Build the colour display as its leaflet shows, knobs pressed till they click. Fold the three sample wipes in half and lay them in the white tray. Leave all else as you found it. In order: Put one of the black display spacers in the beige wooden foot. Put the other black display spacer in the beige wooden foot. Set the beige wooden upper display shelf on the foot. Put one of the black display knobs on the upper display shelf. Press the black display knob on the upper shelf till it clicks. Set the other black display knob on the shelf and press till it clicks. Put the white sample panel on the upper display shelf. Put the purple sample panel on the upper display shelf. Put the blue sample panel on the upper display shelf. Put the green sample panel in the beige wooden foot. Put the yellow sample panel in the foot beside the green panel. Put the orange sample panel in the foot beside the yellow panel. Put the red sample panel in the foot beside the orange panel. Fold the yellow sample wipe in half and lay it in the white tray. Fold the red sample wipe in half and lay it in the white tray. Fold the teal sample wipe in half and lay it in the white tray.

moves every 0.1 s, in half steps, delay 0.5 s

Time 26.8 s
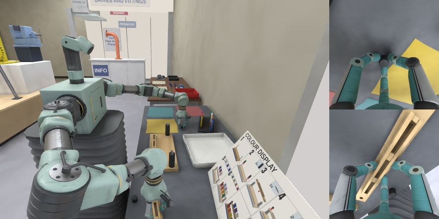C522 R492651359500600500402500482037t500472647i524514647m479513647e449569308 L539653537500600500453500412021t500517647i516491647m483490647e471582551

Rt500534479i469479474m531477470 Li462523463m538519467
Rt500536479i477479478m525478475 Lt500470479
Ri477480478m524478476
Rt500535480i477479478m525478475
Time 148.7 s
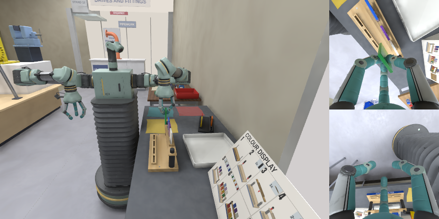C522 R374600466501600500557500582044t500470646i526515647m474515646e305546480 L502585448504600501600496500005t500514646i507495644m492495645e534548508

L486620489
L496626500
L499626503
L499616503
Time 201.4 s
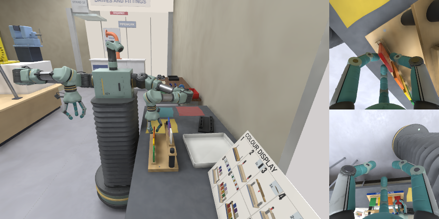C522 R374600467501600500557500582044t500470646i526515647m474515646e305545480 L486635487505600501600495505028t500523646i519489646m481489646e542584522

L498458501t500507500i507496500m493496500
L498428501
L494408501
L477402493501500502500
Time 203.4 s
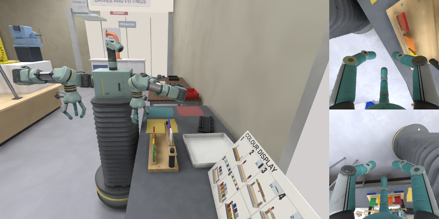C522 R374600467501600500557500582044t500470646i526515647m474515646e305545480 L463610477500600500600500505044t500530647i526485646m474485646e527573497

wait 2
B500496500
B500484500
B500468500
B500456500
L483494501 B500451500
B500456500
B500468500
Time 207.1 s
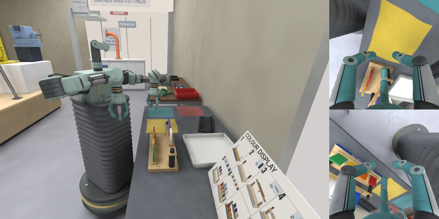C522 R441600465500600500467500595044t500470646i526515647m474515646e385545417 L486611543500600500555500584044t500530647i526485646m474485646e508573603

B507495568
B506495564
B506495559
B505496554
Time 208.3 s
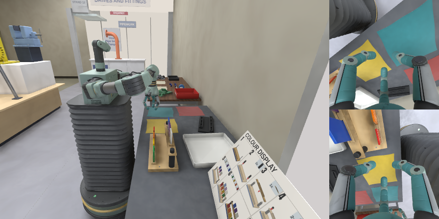C522 R484600505500600501421500561044t500470646i526515647m474515646e465545436 L478611595500600500500500600044t500530647i526485646m474485646e461573658

B511500500
B523500499
B532500500
B533500500
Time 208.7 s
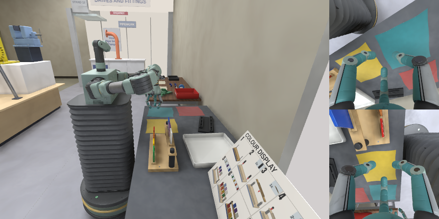C522 R487599511500600501417500556044t500470646i526515647m474515646e475545441 L475611600500600500493500600044t500530647i526485646m474485646e453573663

B527500500
B515500500
hold
hold
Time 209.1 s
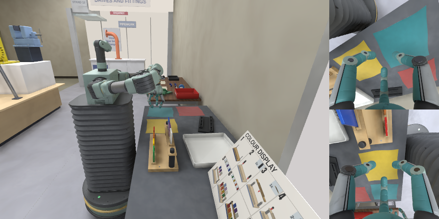C522 R495599511500600501417500556044t500470646i526515647m474515646e483545442 L483610601500600500493500600044t500530647i526485646m474485646e462573663

hold
hold
hold
hold
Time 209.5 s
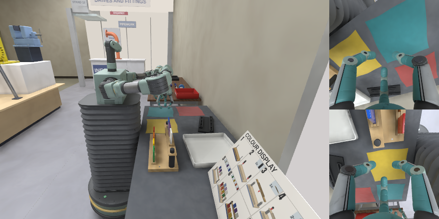C522 R505600512499600501417499556044t500470646i526515647m474515646e490545442 L493611601499600500493500600044t500530647i526485646m474485646e469573664

hold
hold
hold
hold
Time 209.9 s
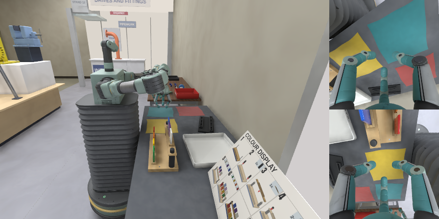C522 R502599512500600501417500556044t500470646i526515647m474515646e490545442 L490610601500600500493500600044t500530647i526485646m474485646e469573664

hold
hold
hold
E496501
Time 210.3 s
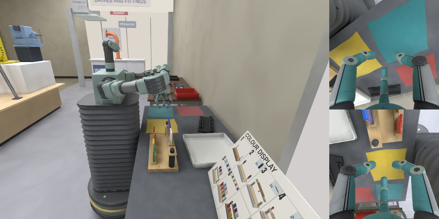C522 R503600512500600501417500556044t500470646i526515647m474515646e490545442 L491611601500600500493500600044t500530647i526485646m474485646e469573664

E479503
E450507
E416512
E386516
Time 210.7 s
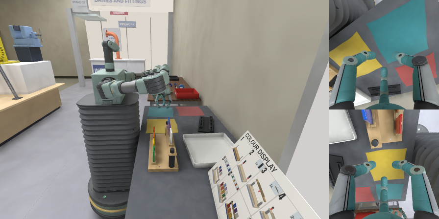C522 R503600512500600501417500556044t500470646i526515647m474515646e490545442 L491611601500600500493500600044t500530647i526485646m474485646e469573664

E365519
E355520
E359519
E377517
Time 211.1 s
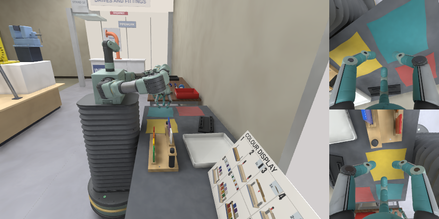C522 R503599512500600501417500556044t500470646i526515647m474515646e490545442 L491611601500600500493500600044t500530647i526485646m474485646e469573664

E405513
E442508
hold
hold
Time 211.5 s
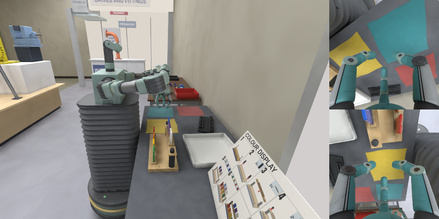C522 R503600512500600501417500556044t500470646i526515647m474515646e490545442 L491611601500600500493500600044t500530647i526485646m474485646e469573664

hold
hold
hold
hold
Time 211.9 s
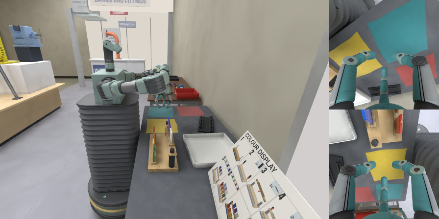C522 R503600512500600501417500556044t500470646i526515647m474515646e490545442 L491611601500600500493500600044t500530647i526485646m474485646e469573664

R498504504500506500500 L501502488
R495510508500514500500 L504508476
R495520514500526500500 L507516456500502500500
R495528518500534500500 L512520443
R495534520500540500500 L513524433e546510449
R495534522500542500500 L513526429500502500500e546508447
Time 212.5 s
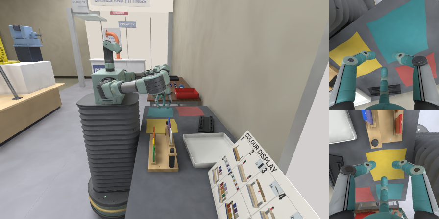C522 R503600512500600501417500556044t500470646i526515647m474515646e490545442 L491611601500600500493500600044t500530647i526485646m474485646e469573664

R494536524500544500500 L513526429
R494536524500544500500 L513526429
R492538526500544500500 L515526429500502498500
R492540526500544500500 L515530429500504498500
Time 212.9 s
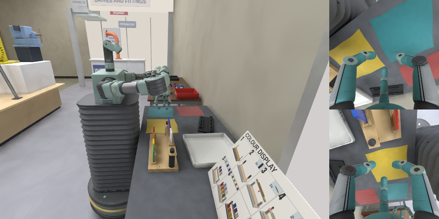C522 R502603514500600500426500567044t500470646i526515647m474515646e492547444 L492613595500600500494500600044t500530647i526485646m474485646e473575660

R494544524500544500500 L513536433
R495546520500544500500 L512542439500504500500
R495552518500542500500 L510552447
R495560516500540500500 L507558456
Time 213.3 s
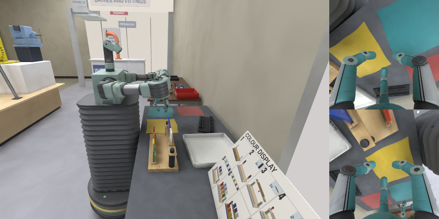C522 R502609518500600500444500583044t500470646i526515647m474515646e494552447 L495618583499600500495500600044t500530647i526485646m474485646e480576651

R495578514500534500500 L504566468
R495592510500528500500 L503572480
R498602506500524500500 L501576490
R498604502500522500500 L498574496
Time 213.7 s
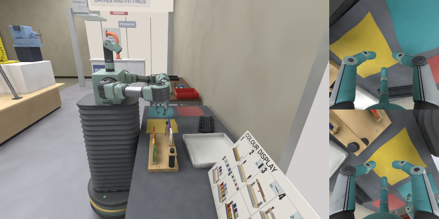C522 R501616521500600500465500594044t500470646i526515647m474515646e497559451 L497624573500600501497499600044t500530647i526485646m474485646e486580641

R498596500500520498500 L498568498e488534503
R496584500500518498500 L496560500e488530505
R496566500500514498500 L498548500e490524503
R496550500500510500500 L498536502e492520501
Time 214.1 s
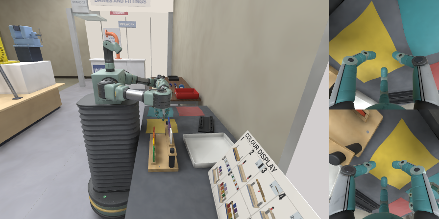C522 R501629523500600500483500599044t500470646i526515647m474515646e498568453 L499635568500600501497499600044t500530647i526485646m474485646e487587635

R498532500 L498522502
hold
L498502500
hold
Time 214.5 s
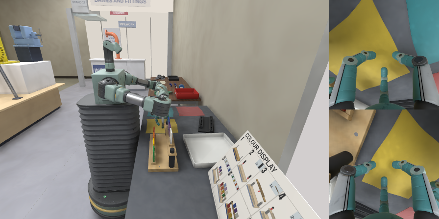C522 R501644523500600500494500600044t500470646i526515647m474515646e497580454 L499646567500600500497500600044t500530647i526485646m474485646e485593635

hold
hold
hold
R498496502
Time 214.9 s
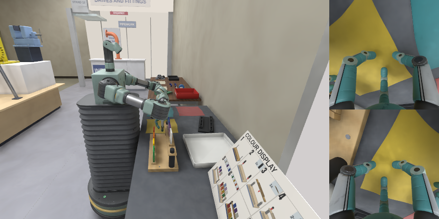C522 R501650523500600500497500600044t500470646i526515647m474515646e496585454 L499650568500600500497500600044t500530647i526485646m474485646e484596636

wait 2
R498500502 L498502500
R498508502 L498508500
R498514502 L498516500
R498518500 L498518500
R498516500 L498516500
R498514500 L498512500
R498510500 L498510500
R498508500
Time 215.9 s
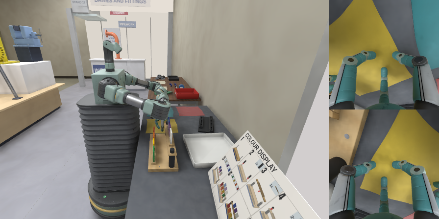C522 R501650524500600500497500600044t500470646i526515647m474515646e496585454 L499650567500600500497500600044t500530647i526485646m474485646e484596635

R498506500 L498506502i501500501
hold
R498504500t500500501i501501501m500501501 L498504502
Lm501500501
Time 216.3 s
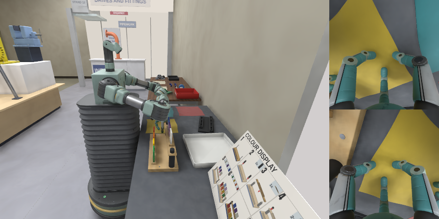C522 R501653524500600500497500600044t500470646i526515646m474515646e496587454 L499653567500600500497500600044t500530646i526485646m474485646e483598635

R498502500
hold
R498504500 L496504500
L496504500500500500500i501499501m500500501
Ri502501500
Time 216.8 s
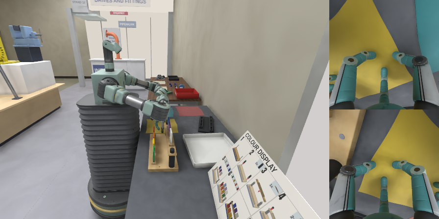C522 R501653524500600500497500600044t500470647i526515646m474515646e496587454 L499653567500600500497500600044t500530646i526485646m474485646e483598635

Lt500500501
hold
Rt500505500i496498500m504498500 Lt500495500i495502500m505503500
R498502500i496498500 L496504502t500494500
Rt500503500i496498500m505497500 Lt500493499m506503499
Rt500500499i496498500 L496504502t500493499i495503499m502501499
Ri496498500m505497500 Lt500494499i495503499
Ri496498500 Lt500495500i495503500
Ri496498500m505497500 Lt500495500m501500500
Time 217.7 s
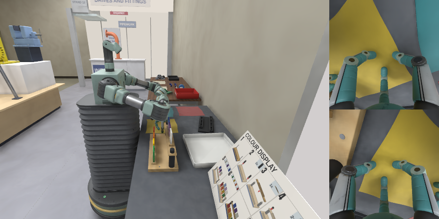C522 R501653524500600500497500600043t500470647i525514647m475515647e496587454 L499653567501600500497500600042t500529647i525486647m474485647e483598635

Ri496497500m506497499 Lt500495500i500501500
Ri496497500m502500499 Lt500495500
Ri495497500 Lt500495500
R496504498 Lt500496498i494504498m506503498
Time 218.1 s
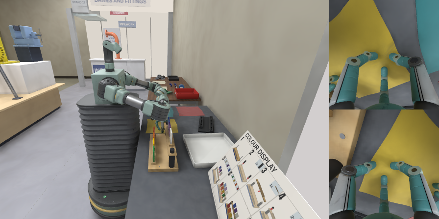C522 R501653524500600500497500600036t500471646i521512647m478512647e496587454 L499653567501600500497500600034t500521646i521488647m474486647e483598636

R498504498i495497500 Lt500490495i485509493m515509494
Rt500503500i496497498m504498499 Lt500484491i479513488m521513489
Rt500510497i488492493m512493494 Lt500485492i482511489m518511490
Rt500516494i480488487m520489489 Lt500491496i489506494m511506495
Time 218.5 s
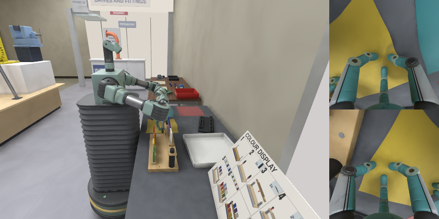C522 R501653524500600500497500600031t500471646i516510647m480511647e496587454 L499653568500600500497500600030t500517647i520488647m475485647e483598636

Rt500517493i482489488m518489489 L498500500i491506495
Rt500511496i488493493m512493494 L498502502t500492496i490507495m507504497
Rt500492505i507507507m493506506 L498498502t500491496i489507494m508505496
Rt500494506i505506507m496506506 L498496500t500490495
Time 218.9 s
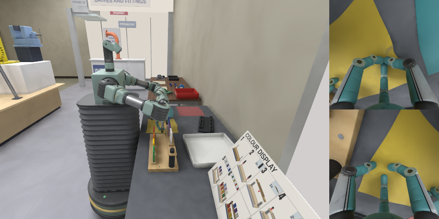C522 R501653524500600500497500600027t500472646i514509646m483510646e496587454 L498654568500600500497500600000t500506642i506496640m491495640e483598636

Rt500496504i503504505m498504504 Lt500490495i489508493m509505495
Rt500500502i499500502m501500502 Lt500489494i488508492
Rt500502501i498500501m502499501 Lm510506494
Ri497499501m503499501 Lt500489494i488509492
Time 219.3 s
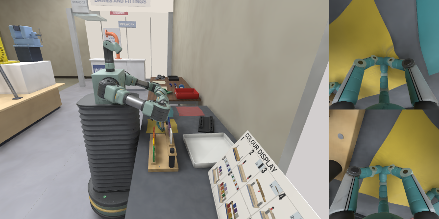C522 R501654524500600500497500600001t500486641i504499640m492501641e496587454 L499654567500600500497500600000t500505642i505496641m493496641e483598635

Rt500503501i496499501m504499501 L498496500
Rt500504500i495498500m505498500 L498492500t500488494
Rt500504500i500501499m506498499 L498486498t500488493i487509491
Rt500505500m502500499 L498480498m511506493
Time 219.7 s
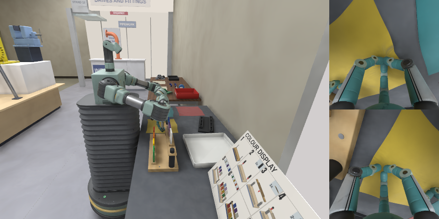C522 R501653524500600500497500600007t500484645i506503646m490505646e496587454 L499654567500600500497500600000t500505643i505496642m493496641e483598635

L498478496t500488493m511507493
Rt500505500 L498476496t500501503i504500504m495498505
Rt500505497i491496495m508495495 L498482498t500500503i503500504m496498505
Rt500511493i483491489m517490489 Lt500498502i501501503m498499504
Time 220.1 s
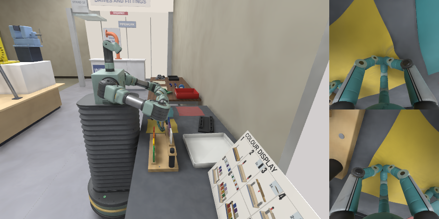C522 R501653524500600500497500600002t500487646i505502648m492504647e496587454 L498653567500600500497500600000t500505644i505495643m493496642e483598635

Rt500516490i477487484m523486484 Lt500498500i498502501m502501501
Rm521488485 Lt500498499i496503500m504502500
R498498500 Li496504500m505503500
Li497503499m505503500
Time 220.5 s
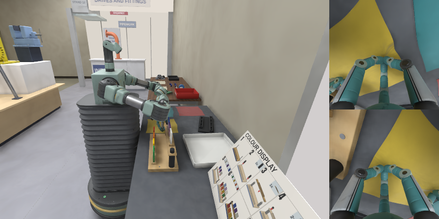C522 R501653524500600500497500600001t500491647i507504647m493505647e496587454 L498650567500600500497500600001t500506646i507495645m491495644e484596635

R498498500 Lt500496498i497503498m503502499
Lt500490495i489507493m510505494
Lt500485491i483511488m516509488
Lt500488493i486509491m513507491
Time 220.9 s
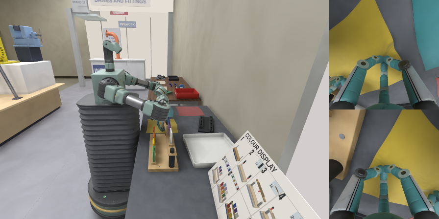C522 R501653524500600500497500600000t500492646i505501646m495502646e496587454 L498649567500600500497500600001t500506648i506495648m491495647e484596635

Rt500515491 Lt500493496i492506495m506504496
R498496500t500505495i488495491m511495491 L498498502t500502499i500501498m499499499
R498492502500498500500t500481502i513509501m486509501 Lt500523501i519490501m482489501
R498486502500496500500t500467502i534521501m466521501 L498498506t500536500i534481500m468481500
R500480504500492500500t500464502i536522502m463523502 L497498508t500536499i533481500m469482500
R502480506500490498500t500473499i529517500m472517500 L497498510t500522498
R502482506500488498500t500486499 L497498510
R502488506500484500500 L497498510t500502500
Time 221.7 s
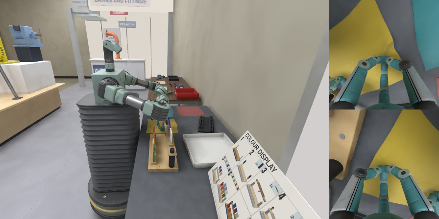C522 R501653524500600500497500600000t500491645i505501646m494502646e496587454 L499649567500600500497500600000t500507647i506496647m492496647e484596635

R502492504500482500500 L497498508i501500500
R502494504500480500500 L497498508
R502496504500480500500 L497498508
R502496504500480500500 L497498510
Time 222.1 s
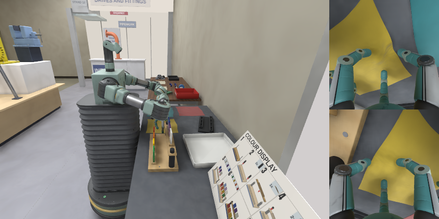C522 R501651524500600500494500600075t500454647i539522648m460523647e496585454 L498649568500600500497500600074t500546647i538477647m462478647e484596636

R504496504500480500500 L497496510
R504496502500480500500 L499496510
R504496502500480500500 L499496510
R504498502500482500500 L499498510
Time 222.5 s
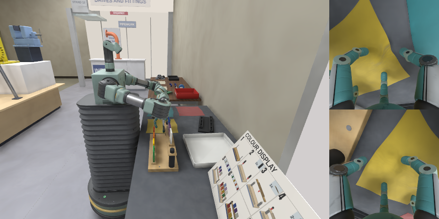C522 R502650525500600500485500599088t500448647i545525647m455526647e497584455 L498650569500600500497500600080t500548647i542476647m458476646e483596637

R504498504500482500500 L497498508
R504498504500480500500 L497498508
R502498504500480500500 L497498508
R502498504500480500500 L497498510
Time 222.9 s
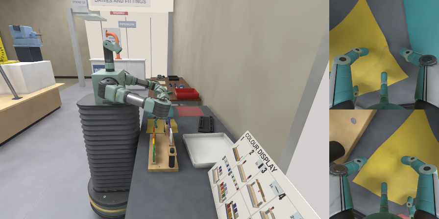C522 R502649526500600500474500597088t500448647i545526647m455526647e498582456 L498649571500600500497500600080t500548647i542476647m458476646e483595639

R504498504500480498500 L497498510
R504498504500482498500 L497498508
R504496502500484498500 L497498508
R502496502500486500500
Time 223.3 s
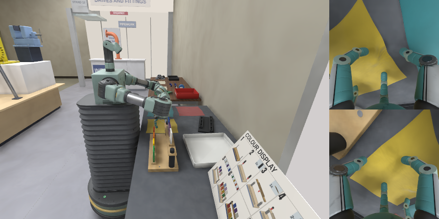C522 R504649526500600500462500593088t500448647i545526647m455526647e498581457 L498649572500600500497500600080t500548647i542476647m458476646e482595640

R500496502500490500500 L498498506
hold
R498498500500496500500
L498496500
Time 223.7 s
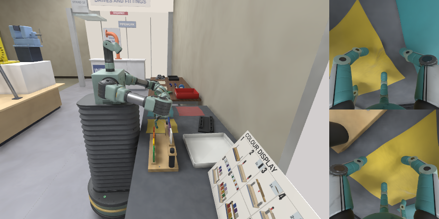C522 R504650527500600500454500589088t500448647i545526647m455526647e499580457 L498649574500600500497500600080t500548647i542476647m458476646e481595641

hold
R498498500
hold
L498498500
